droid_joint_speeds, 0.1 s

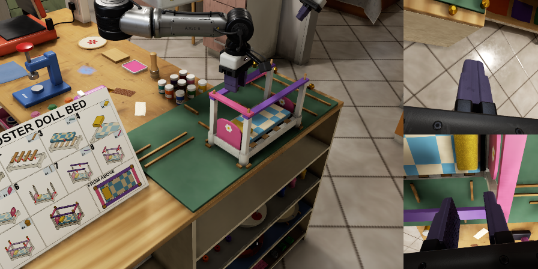R joints 87 38 -89 90 87 -89 36, 580 -201 233, 1 0 -100, 28 -96 0, 32. L joints 84 97 -102 124 119 -67 -64, 299 383 201, -9 -60 -79, -97 -12 21, 0. Torso joints 412. Base. Camera 1293 -849 817, -63 46 -63, 59 81 1

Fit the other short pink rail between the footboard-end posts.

[-0.07, -0.18, 0.03, 0.48, -0.04, 0.01, 0.05, 0.62, -0.02, 0.00, -0.02, -0.02, -0.01, 0.02, -0.03, 1.00, 0.016, 0.000, 0.000, 0.00]
